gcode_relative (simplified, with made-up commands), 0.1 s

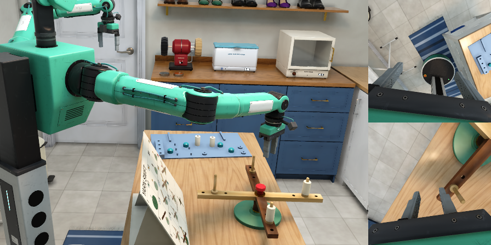R 487 -732 165, 0 -1 -100, -99 12 0, 40. L 568 251 431, 0 0 -100, 0 -100 0, 110. Base. Camera -814 -1265 818, 75 55 -37, 60 -80 4

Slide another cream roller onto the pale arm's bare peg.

T1 G91 G1 X11.1 Y21.8 Z-3.5 A0.0 B-0.2 C1.0 S39.9
